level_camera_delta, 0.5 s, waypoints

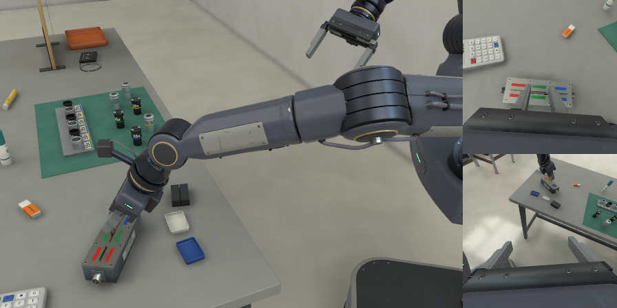R 236 381 981, -56 67 -49, -76 -17 63, 110. L -228 556 628, -59 80 8, 13 0 99, 34. Camera 641, 0 55 84, 100 0 0

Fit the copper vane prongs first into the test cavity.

R500500500500500500500 L498504500500500500489
